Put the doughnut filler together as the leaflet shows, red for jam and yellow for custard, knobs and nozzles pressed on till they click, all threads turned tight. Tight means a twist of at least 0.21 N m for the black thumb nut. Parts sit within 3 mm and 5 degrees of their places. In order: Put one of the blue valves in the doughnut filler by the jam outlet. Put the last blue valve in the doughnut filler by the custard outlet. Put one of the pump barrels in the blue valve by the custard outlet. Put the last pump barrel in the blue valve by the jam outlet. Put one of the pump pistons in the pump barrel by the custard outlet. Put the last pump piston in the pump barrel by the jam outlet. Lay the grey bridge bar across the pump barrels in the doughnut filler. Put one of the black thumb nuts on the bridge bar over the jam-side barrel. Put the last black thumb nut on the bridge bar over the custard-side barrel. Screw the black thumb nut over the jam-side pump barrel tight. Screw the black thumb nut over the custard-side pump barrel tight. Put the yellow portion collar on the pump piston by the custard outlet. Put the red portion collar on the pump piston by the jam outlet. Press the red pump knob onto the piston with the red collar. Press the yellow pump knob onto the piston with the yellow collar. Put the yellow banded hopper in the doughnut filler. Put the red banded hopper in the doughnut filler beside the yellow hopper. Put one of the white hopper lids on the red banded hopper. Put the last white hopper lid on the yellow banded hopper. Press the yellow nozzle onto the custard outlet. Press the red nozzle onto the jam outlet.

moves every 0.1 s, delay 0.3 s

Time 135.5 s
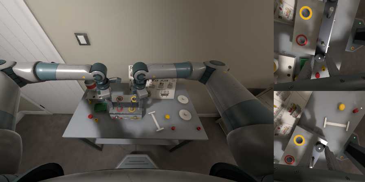C549 R508634336500600500535500407040e592569338 L459636337500600500535500406039e378557315 E500549

R500499499500433500500 L501498499500433500500
R500499499500432500500 L500499499500432500500
R501499499500432500500e501490501 L500499499500432500500
R501499499500432500500 L500499498500432501500
R501499499500432500500 L501499498500432501500e501504501
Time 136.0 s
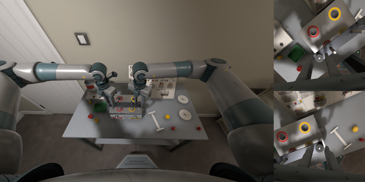C549 R508634336500600500591500459040e592566338 L459635337500600500591500459039e378558315 E500549

R501499499500432500500 L502499499500432500500
R501499499500432500500 L501499499500432500500
R501499499500432500500 L501499499500432500500
R500499499500432500500 L500499499500432500500e501504500
R500499499500436500500 L501499499500435500500
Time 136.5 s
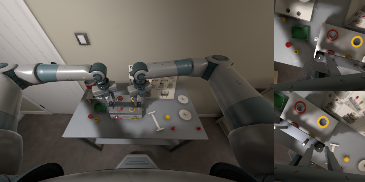C549 R508634336500600500588500548040e592562338 L459635337500600500588500548039e377560315 E500549

R500499499500453500500 L501499499501453500500
R501499499500473500500 L501499499500473500500
hold
R501499498500496500460 L501499499500496500460
hold
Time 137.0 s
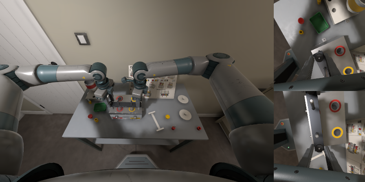C549 R508634336500600500524500597040e592560339 L459635337500600500524500597039e377562314 E500549

hold
hold
R501500499500504500500 L501499499501504500500
R501500499500520500500 L501499499501520500500
R501500499500540500500 L501499499501540500500
R501500499500555500500 L501499499501555500500
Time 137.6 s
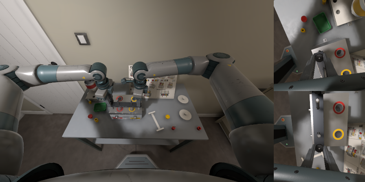C549 R508634336500600500518500598029e592560339 L459635336500600500518500598028e377562314 E500549

R501499499500562500500e501504499 L501499499501562500500e501494502
R501499499500565500500 L501499499501565500500
R501499499501566500500 L501499499500566500500
R501499499500566500500 L501499499500566500500
R501499499500566500500 L501499499500566499500
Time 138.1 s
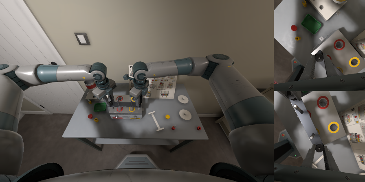C549 R508634336500600500563500578029e592561338 L459635336500600500563500578028e377561315 E500549

R501499499500566500500 L501499499500566499500e499494500
R501499499500563500500 L501499499500563499500
R500499499500546500500 L501499499500546499500
R500499499500527500500
hold
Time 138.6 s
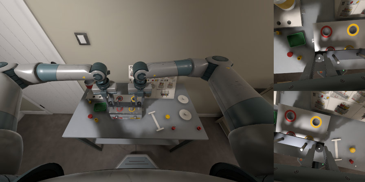C549 R508634336500600500600500500029e593564338 L459635336500600500600500499028e378559315 E500549

hold
L501499499500501499500
hold
hold
R500499498500522500500 L501499499500522499500
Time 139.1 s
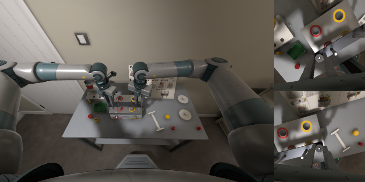C549 R508634336500600500592500460029e593565338 L459635337500600500592500460028e378558315 E500549

R500499498500544500500 L501499499500545499500
R500499499500563500500 L501499499500563499500e500496500
R500499499500566500500 L501499499500566499500
R500499499500550500500 L500499499500550500500
R500499499500530500500
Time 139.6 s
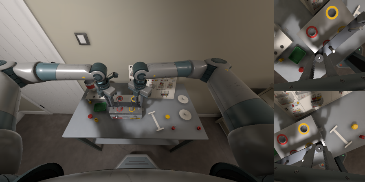C549 R508634336500600500578500438029e593566338 L459635336500600500578500437028e378558315 E500549

hold
L500499499500504500500
hold
hold
hold
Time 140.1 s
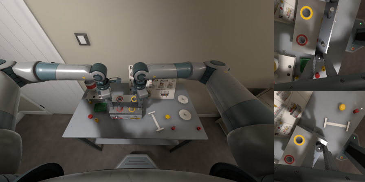C549 R508634336500600500536500407029e592569338 L459636337500600501536501407028e378557315 E500549

R500499499500500500511 L500499499500500500511
hold
hold
hold
R501499498500488500500 L501499499500488500500
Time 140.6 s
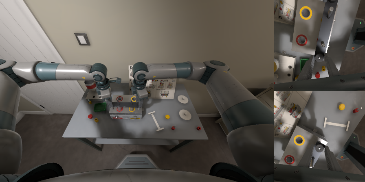C549 R508634336500600500535500406040e592569338 L459636337500600501535501406039e378557315 E500549

R501499498500467500500 L502499499500467500500
R501499499500446500500 L501499499500447500500e502503501
R501499499500434500500 L501499499500434500500
R501499499500429500500 L501499499500429500500
R501499499500427500500 L501499499500427500500
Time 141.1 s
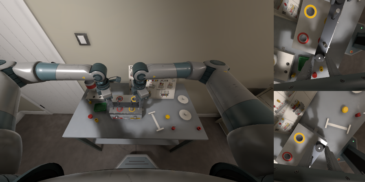C549 R508634336500600500551500414040e592568338 L459636337500600500551500414039e378557315 E500549

R501499499500427500500 L501499499500427500500e500505500
R501499499500427500500 L500499499500427500500
R501499499500427500500e501491501 L500499499500427500500
R500499499500427500500 L501499498500426500500
R500499499500427500500 L501499498500426500500
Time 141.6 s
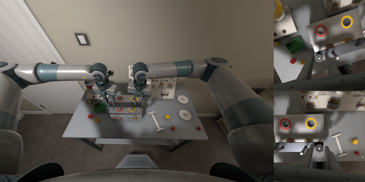C549 R508634336500600500600500493040e593565338 L459636337500600500600500493039e378559315 E500549

R500500499500426500500 L501499499501427500500e501506500
R501499499500438500500 L500499499500439500500
R501499499500460500500 L501499499500460500500
hold
R501499499500493500500
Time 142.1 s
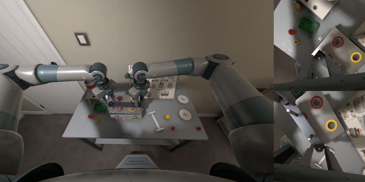C549 R508634336500600500560500580040e592561339 L459635337500600500560500580039e377561315 E500549

R501499499500498500460 L501499499500498500461
hold
hold
hold
R501499499501512500500 L501499499501512500500
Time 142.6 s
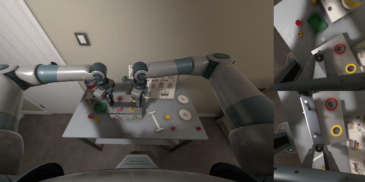C549 R508634336500600500537500593029e592560339 L459635336500600500537500593029e377562315 E500549

R501499499501533500500 L501499499501533500500
R501499499501554500500 L501499499501554500500
R501499499500566500500 L501499499500566500500e502494502
R501499499500560500500 L501499499500560500500
R501499499500540500500 L501499499500540500500
L501499499500521500500
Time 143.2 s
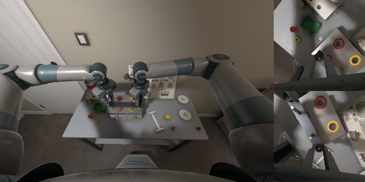C549 R508634336500600500567500574029e593561338 L459635336500600500567500574029e377561315 E500549

R500499499500509500500
hold
hold
hold
R500499499500524500500 L501499499500524500500
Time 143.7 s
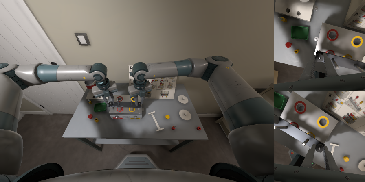C549 R508634336500600500592500540029e593563338 L459636337500600500592500539029e378560315 E500549

R500499499500546500500e501502500 L501499499500546500500
R501499499500565500500 L501499499500565500500
R501499498500568501500 L501499499500568500500e501492502
R500499499500552501500 L501499499500552500500
R500499499500531500500
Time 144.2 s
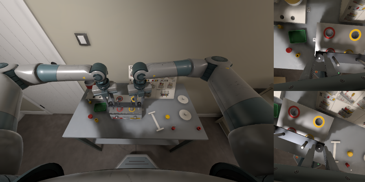C549 R508634336500600500599500514030e592564338 L459636336500600500599500514029e377560315 E500549

L500499499500514500500
hold
hold
hold
hold
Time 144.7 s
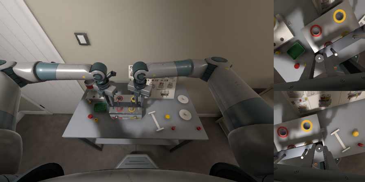C549 R508634336500600500592500462029e592564338 L459635337500600500592500461029e378557315 E500549

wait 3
L499499499
hold
hold
R500499499501501500511 L499499499501501500511
hold
hold
L501499498500500500500
R501500499500489500500 L501499498500488500500
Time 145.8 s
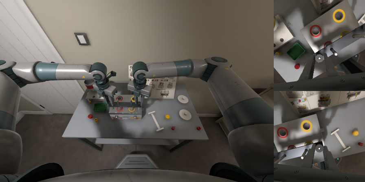C549 R508634336500600500592500461031e592565338 L458635337500600500592500460039e377557315 E500549

R502500499500469500500 L501499499500468500500
R501499499500449500500 L501499499500449500500
R501499499500437500500 L501499499500438500500
R501499499500433500500 L501499499500433500500
R501499498500431500500 L501499499500431500500e500504500
